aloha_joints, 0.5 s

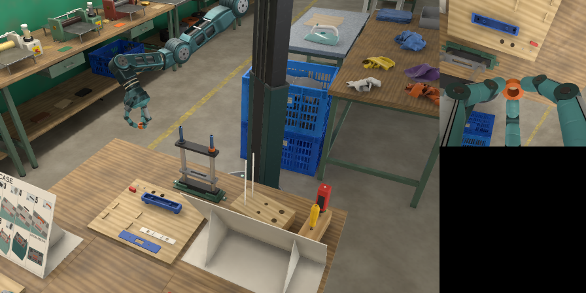R joints -17 61 40 41 -105 89, 600 235 394, 0 0 -100, 47 -88 0, 23, tips 0 -19 152, 18 10 152, -18 10 152. Torso joints 808. Base. Camera 785 1498 1166, -31 -75 -59, -92 39 -2
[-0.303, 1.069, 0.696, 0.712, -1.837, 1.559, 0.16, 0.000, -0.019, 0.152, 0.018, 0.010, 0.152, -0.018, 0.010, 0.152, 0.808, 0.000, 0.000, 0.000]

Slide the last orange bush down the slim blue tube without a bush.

[-0.302, 1.091, 0.642, 0.707, -1.820, 1.532, 0.06, 0.000, -0.015, 0.151, 0.012, 0.007, 0.149, -0.012, 0.007, 0.149, 0.808, -0.113, 0.000, 0.003]
